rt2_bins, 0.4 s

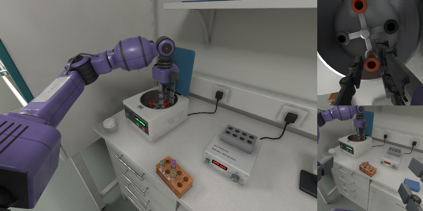R 373 -76 383, 28 92 -27, 93 -33 -16, 128. L 477 597 158, 0 0 -100, 81 59 0, 29. Camera 406 -26 541, 5 83 -56, 100 -8 -2

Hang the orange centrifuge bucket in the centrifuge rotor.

0 128 128 128 128 128 128 0 128 128 123 128 128 128 206
